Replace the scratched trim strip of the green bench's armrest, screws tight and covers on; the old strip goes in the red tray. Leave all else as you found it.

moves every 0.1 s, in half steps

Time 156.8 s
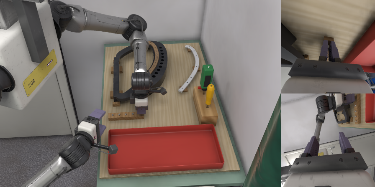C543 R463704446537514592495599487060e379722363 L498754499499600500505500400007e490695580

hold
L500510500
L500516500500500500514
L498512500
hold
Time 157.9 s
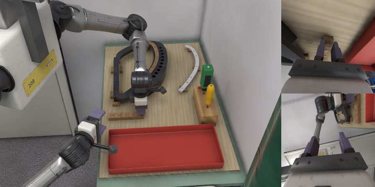C543 R463704446537514592495599487060e379722363 L498750499500600500505500400021e491693580

L511452544500480500500e493464541
L513470565500472500500e482462558
L517484578500466500500
L518492582500464500500
L516494582500464500500
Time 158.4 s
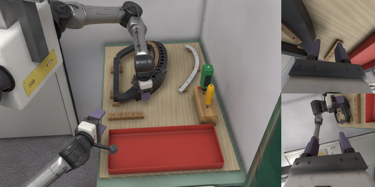C543 R463704446537514592495599487060e379722363 L502743517500600499531499405043e485685596

L518492582500464500500
L518492582500464500500
L518492584502462500500
L518494582502462500500
L518494582500464500500
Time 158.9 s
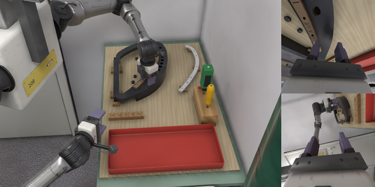C543 R463704446537514592495599487060e379722363 L506741539500600500562500422043e473676611

L518494582500464500500
L518492582500464500500
L518492582500464500500
L517494580500464500500
L517498578500466500500
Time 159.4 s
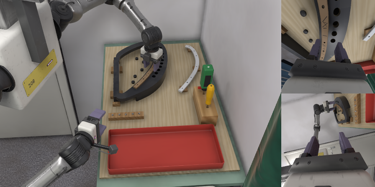C543 R463704446537514592495599487060e379722363 L511739562500600500585500447043e461667621

L512510559500474500500
L508520538500484500500
L503516517500492500500
L501506504
hold
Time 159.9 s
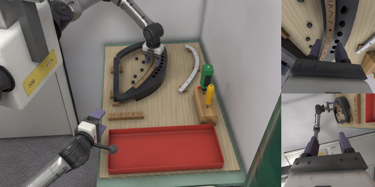C543 R463704446537514592495599487060e379722363 L513742571500600499592500460043e458664623

hold
L500514498
L500528498
L500534498
L500530500
